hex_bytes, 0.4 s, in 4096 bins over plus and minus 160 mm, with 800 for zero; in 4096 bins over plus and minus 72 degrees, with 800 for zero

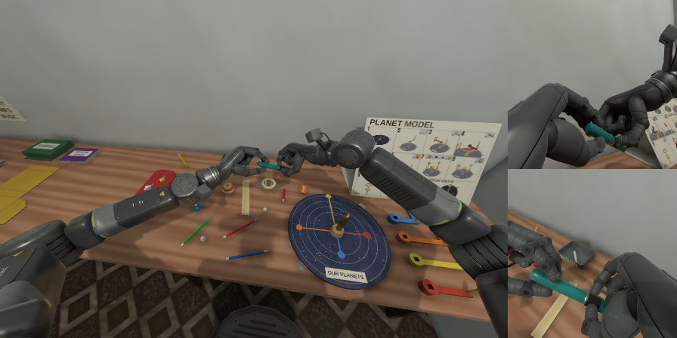R 75 385 388, -59 81 -8, -19 -3 98, 4, tips 15 33 107, 18 59 109, 7 45 63, -10 43 56, -21 42 51. L 22 349 373, 90 42 16, -21 71 -67, 8, tips 15 -33 124, 24 -58 125, 6 -55 125, -10 -42 59, -21 -40 53. Head 9 38. Camera 554, -1 70 71, 100 2 0

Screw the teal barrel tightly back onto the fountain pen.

800800800800800800FFF8008008008008008008008008008008008008008008007EC8098037F47FFBF2FFF7F38057FF800800800800800800800800800800800800800800
